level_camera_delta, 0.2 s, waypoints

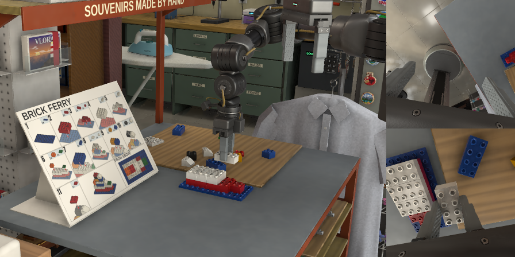R 115 558 1547, 0 100 1, 46 0 89, 30. L 216 191 1077, 0 100 0, -31 0 95, 110. Base. Camera 639, 1 30 95, 100 -3 0

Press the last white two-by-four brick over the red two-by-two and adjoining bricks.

R510499444499502499488 L500500500 B500500500
